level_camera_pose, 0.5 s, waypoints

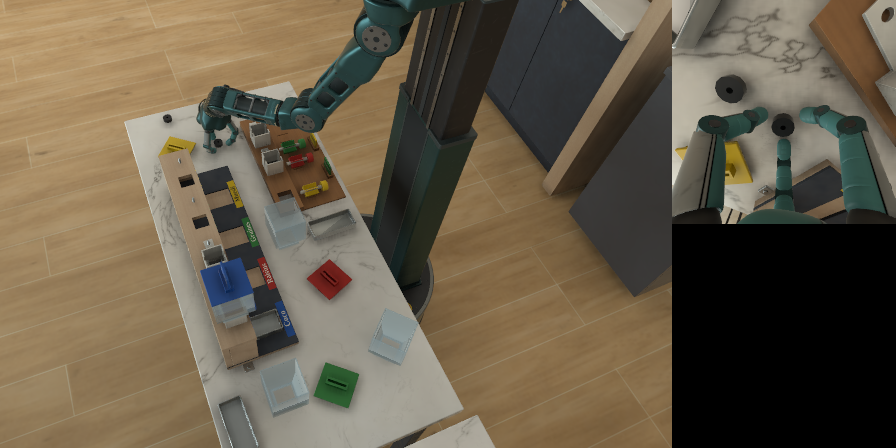R -283 1330 1169, 1 100 0, 62 0 -78, 44, tips 0 -31 153, 26 15 153, -26 15 152. Base. Camera 1347, 5 83 55, 100 -6 0
R429832542501600500562500422044t500500500i500500500m500500500 B500500500

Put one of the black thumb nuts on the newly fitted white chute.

R429833542500600500562500422033t500506500i495497500m504498500
